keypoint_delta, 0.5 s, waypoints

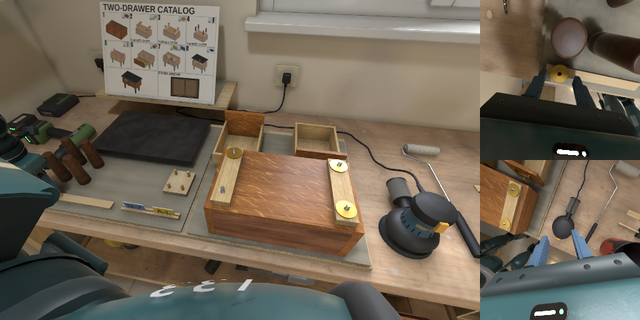R 424 230 273, -14 95 27, 90 1 44, 44. L -524 478 366, 0 100 -1, 98 0 -19, 52. Base. Head 26 45. Camera 541, 0 71 71, 100 0 0

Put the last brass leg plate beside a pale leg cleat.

R500500500500500500500500500 L500515499 B500500500
